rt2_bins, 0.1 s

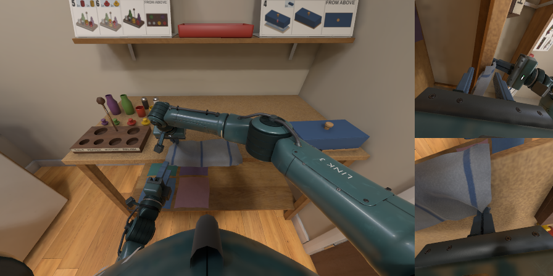R 560 138 61, 42 0 -91, 1 100 0, 2. L 439 158 24, 99 -13 1, -1 -1 100, 44. Base. Head 0 41. Camera 113 0 471, 75 0 -66, 0 -100 0

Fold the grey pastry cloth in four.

0 128 128 128 128 128 128 255 128 128 127 128 124 126 152 128 128 128 128 128
